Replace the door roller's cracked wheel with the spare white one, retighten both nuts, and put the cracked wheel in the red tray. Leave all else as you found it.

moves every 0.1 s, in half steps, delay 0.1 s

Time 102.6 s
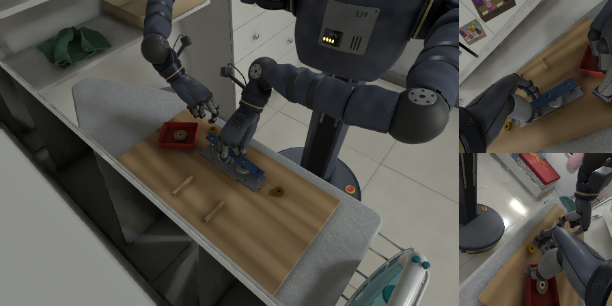C551 R471648407500600500587500450052t515513625i524580625m506580626r490540566l478539559e447585492 L494649370500600500563500578020t514471625i524436625m507435625r490457556l478458551e573591340

L500510500e499528504
L500512500500498500500t502493498i499503499e501528504
L500510500e501526504
L500512502e501524504
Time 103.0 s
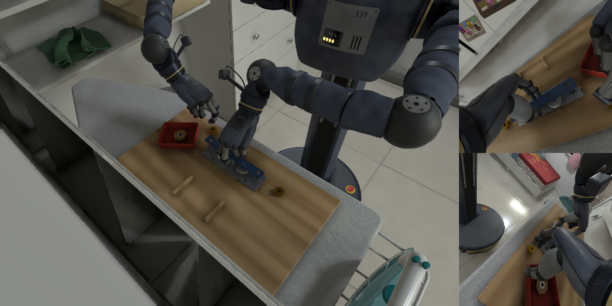C551 R471648407500600500587500450052t515513625i524580625m506580626r490540566l478539559e447584492 L493651370500600500561500579020t514471625i524436625m507435625r490457556l478458551e573596341

L502512500e503526503
L502512500e503524503
L500512500
L500512500
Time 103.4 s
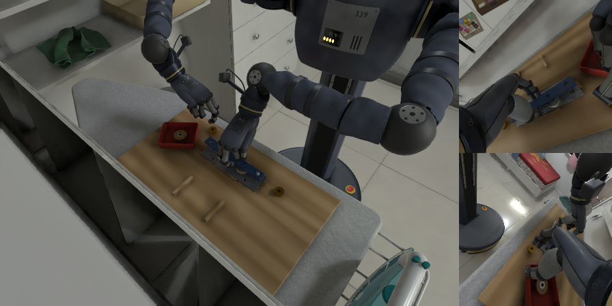C551 R471648407500600500587500450052t515513625i524580625m506580626r490540566l478539559e447585492 L493653370500600500561500579020t515471624i524436625m507435625r490457556l478458551e574601341

Lt501494499i500504499m499505498
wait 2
Lt500497500i500501500m500502500
Lt500500499i499500500m501500500
Lt500501500i500498500m500498500
Lt500503500i500497500m500497500
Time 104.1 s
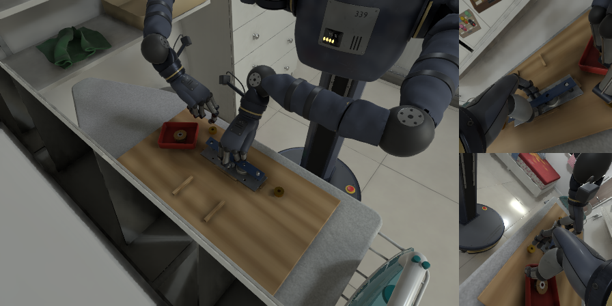C551 R471648407500600500587500450052t515513625i524580625m506580626r490540566l478539559e447585492 L493655370500600500561500579018t515469624i523438625m506436625r490457556l478458551e574602342

Lt500504500i500496500m500496500
Lt500509500i500492500m500492500r500501502l500501501
Lt500509499i500492500m500493500r500503503l501502505
Lt500507500m500495500r500502506l500501503
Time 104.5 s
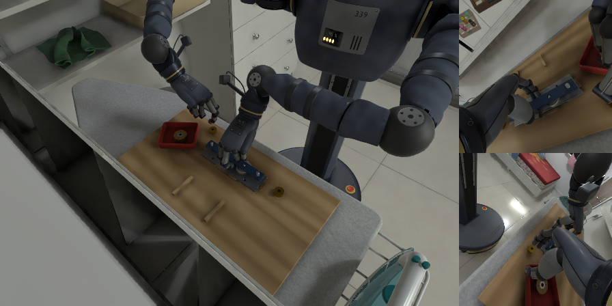C551 R471648407500600500587500450052t515513625i524580625m506580626r490540566l478539559e447585492 L493655370500600500561500579031t515476624i524431625m506430625r490458557l478458552e574602342

Lt500503500i500497500r500501504l501502505
Ll501501504
Lr500500502
Lr500500502l500500502
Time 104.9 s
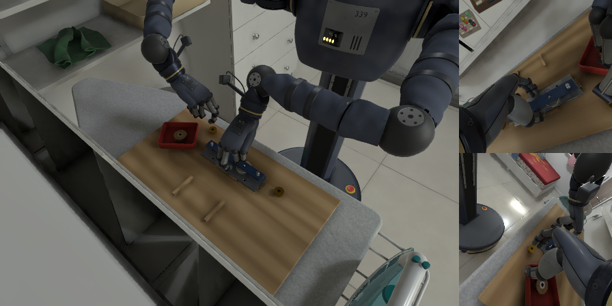C551 R471648407500600500587500450052t515513625i524580625m506580626r490540566l478539559e447585492 L493655370500600500561500579040t515481624i524427625m506427625r490460562l479461557e574602342

Lr500500502
Lr500500502l500500501
Lr500500502
Lr500500502
hold
Rt500505500i500495501m500495500 L500496500
L502488500
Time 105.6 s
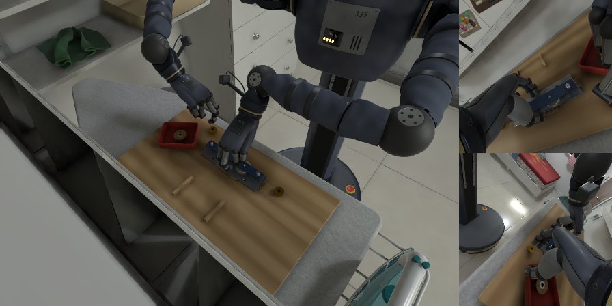C551 R471648407500600500587500450052t515513625i524580625m506580626r490540566l478539559e447585492 L493655370500600500561500579040t515481624i524426625m506427625r490460566l479461559e574602342

Rt500505500i500495500m500495500 L504476499500498500500
Rt500504499m500498499 L507464494500494500500
R501500498t501508499i500496499m500496499r500500498l501500498 L519464483500484500500
R503500497t500501500i500501500m500499500r500500501l501500500 L534470469500468500500
